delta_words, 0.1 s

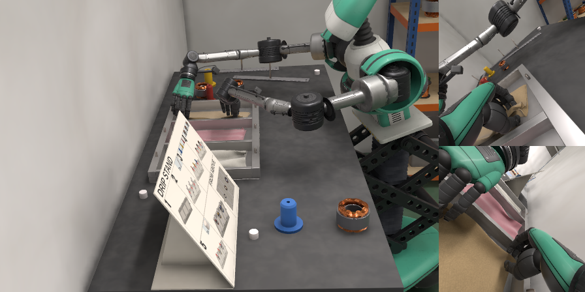R -185 806 1805, -19 97 -17, -6 -18 -98, 14, tips 15 32 124, 21 61 125, 4 61 125, -13 62 122, -27 64 109. L 0 817 1796, 0 97 22, -6 22 -97, 18, tips 15 -31 125, 21 -63 125, 4 -63 125, -13 -64 122, -27 -66 109. Base. Camera 845, -3 46 89, 100 7 0

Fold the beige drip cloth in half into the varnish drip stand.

R up 1 near 4 tipnear 1 open 1t500500500i500499500m500500500r500499500l500500500 L up 2 near 4 tipnear 2 close 1t500500500i500500500m500501500r500501500l500501500 B500500500
